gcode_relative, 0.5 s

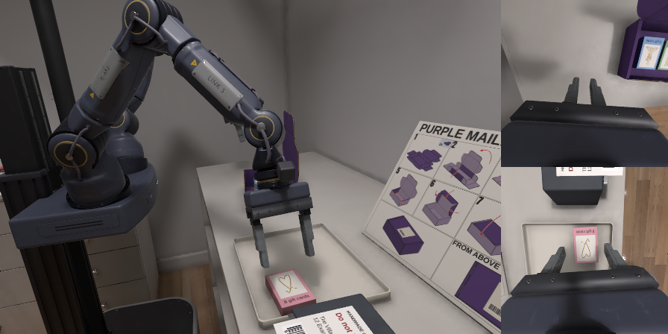R 476 -522 88, 4 -34 -94, -99 -12 0, 75. L 510 220 167, 21 -3 -98, -14 -99 0, 20. Base. Camera 355 -976 387, 14 95 -28, 98 -17 -8

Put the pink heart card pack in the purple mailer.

T1 G91 G1 X-1.1 Y-4.9 Z-3.4 A0.1 B-0.4 C-1.0 S75.0
